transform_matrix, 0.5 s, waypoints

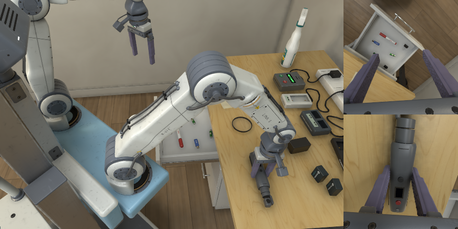R 600 -472 254, 0 0 -100, -68 74 0, 35. L 606 68 500, 0 0 -100, 0 100 0, 80. Camera 85 -551 1043, 50 46 -73, 66 -75 -3
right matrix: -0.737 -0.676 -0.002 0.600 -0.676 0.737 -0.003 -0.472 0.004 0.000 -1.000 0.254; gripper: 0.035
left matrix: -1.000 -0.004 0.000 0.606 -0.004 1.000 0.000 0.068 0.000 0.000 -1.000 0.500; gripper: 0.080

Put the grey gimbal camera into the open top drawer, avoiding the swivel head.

right matrix: -0.736 -0.677 0.001 0.606 -0.677 0.736 -0.005 -0.444 0.003 -0.004 -1.000 0.332; gripper: 0.000
left matrix: -0.975 -0.222 0.000 0.621 -0.222 0.975 -0.002 0.143 0.001 -0.002 -1.000 0.500
